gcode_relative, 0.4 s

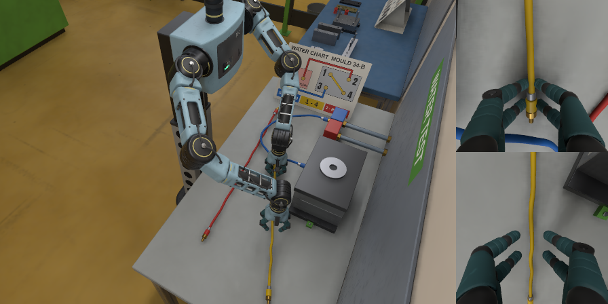R 490 -360 884, 0 0 -100, 93 37 0, 34, tips 19 -25 131, 19 25 131, -19 25 131, -19 -25 131. L 386 -92 839, 0 0 -100, -94 -34 0, 5, tips 19 10 132, 19 -11 131, -19 -15 131, -19 13 130. Base. Camera 610 -926 1981, -31 56 -77, 88 47 -1

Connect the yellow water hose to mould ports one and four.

T1 G91 G1 X0.3 Y0.0 Z0.0 A0.0 B0.0 C0.0 S34.0
T2 G91 G1 X-3.2 Y8.0 Z55.3 A0.0 B0.0 C0.0 S0.0
